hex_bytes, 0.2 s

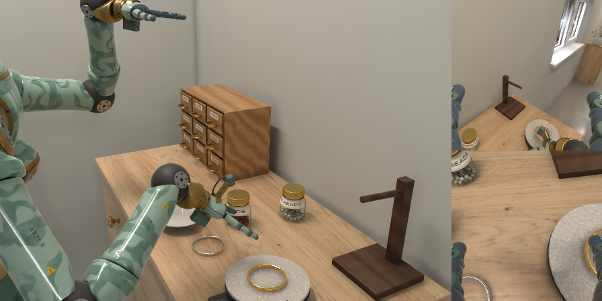R 30 424 712, 72 63 29, 38 -1 -93, 83, tips 0 -50 96, 0 49 96. L -110 59 842, 88 12 -46, -46 -4 -89, 83, tips 0 50 96, 0 -49 97. Camera 520, 0 36 93, 100 0 0

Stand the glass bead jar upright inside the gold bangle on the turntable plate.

83B5F38179447D2711000800800800800800800800800800800800800000800800800800800800
